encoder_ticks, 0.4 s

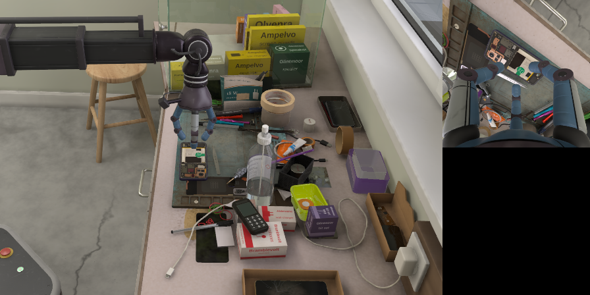R joints 39 140 140 -9 -92 -86, 580 -477 76, -13 -11 -99, 67 73 -17, 49, tips 0 -32 146, 28 17 147, -28 16 147. Torso joints 599. Camera -178 -1265 865, 59 54 -60, 70 -72 4
2489,140,140,1940,1004,1067,49,0,-32,146,28,17,147,-28,16,147,599

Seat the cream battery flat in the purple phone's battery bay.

2490,133,133,1946,1026,1070,52,0,-35,146,30,18,147,-31,18,147,604
